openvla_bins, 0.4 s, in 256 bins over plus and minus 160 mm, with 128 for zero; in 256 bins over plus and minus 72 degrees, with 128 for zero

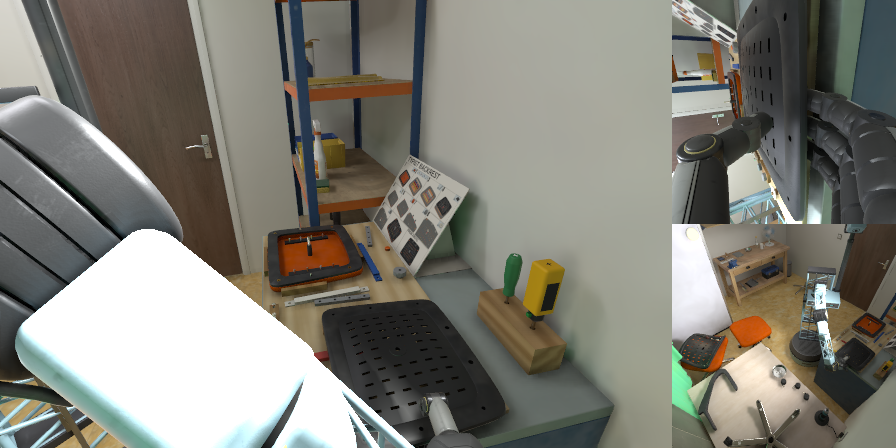R 152 327 547, -2 1 100, 7 100 0, 26, tips 0 -25 176, 30 24 178, 0 24 179, -30 25 178. Base. Camera 588, -5 -90 -43

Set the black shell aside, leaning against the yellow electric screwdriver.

128 124 125 130 128 128 30 128 133 128 128 128 128 128 128 128 128 128 128 128 128 128
